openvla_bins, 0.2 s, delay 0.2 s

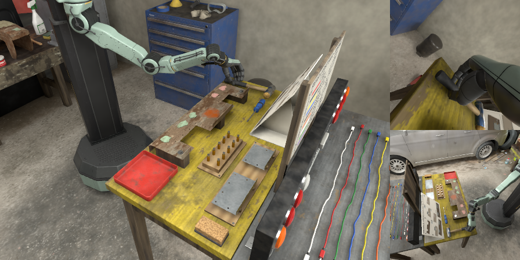R 228 -282 1616, 36 80 47, 55 -60 59, 23, tips 20 36 148, 27 78 150, 5 77 149, -16 73 145. Base. Camera 1628, -1 -78 -63

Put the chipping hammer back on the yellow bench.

128 128 128 128 128 128 57 128 124 129 128 131 129 128 129 128 128 129 128 128 128 128
